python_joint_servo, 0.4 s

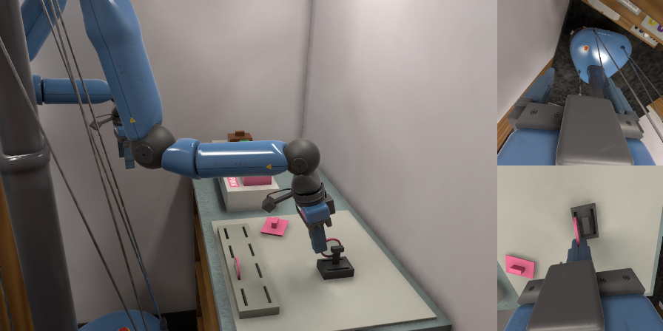R joints 38 7 91 6 -85 -24, 450 -481 74, 25 -7 -97, -25 -97 0, 3. L joints -4 -45 130 0 -85 4, 165 209 64, 0 0 -100, 0 -100 0, 94. Torso joints 830. Base. Camera -62 -1143 617, 41 82 -40, 90 -44 2
right.servo_j([0.671, 0.124, 1.596, 0.101, -1.479, -0.414])
right.gripper.move(0.003)
left.servo_j([-0.072, -0.780, 2.270, 0.000, -1.488, 0.073])
left.gripper.move(0.094)
torso.move(0.830)
base.move(0.000, 0.000, 0.000)

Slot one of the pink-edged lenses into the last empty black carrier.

right.servo_j([0.670, 0.134, 1.559, 0.108, -1.456, -0.415])
right.gripper.move(0.000)
left.servo_j([-0.073, -0.780, 2.270, 0.000, -1.488, 0.075])
